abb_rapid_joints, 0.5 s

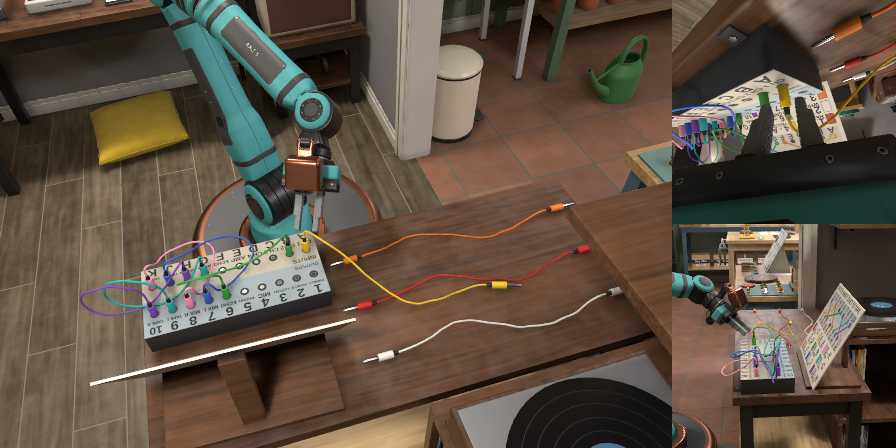R joints -45 -36 144 -56 49 82, 399 138 889, 79 -9 -60, 12 99 0, 26. Camera 1148 280 1726, -67 -7 -74, -5 100 -6
MoveAbsJ [-44.5,-35.6,143.6,-56.2,48.7,81.7], vmax, fine, tool0;
g_MoveTo 25.8;

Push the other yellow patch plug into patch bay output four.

MoveAbsJ [-52.9,-26.0,125.7,-35.4,74.4,84.5], vmax, fine, tool0;
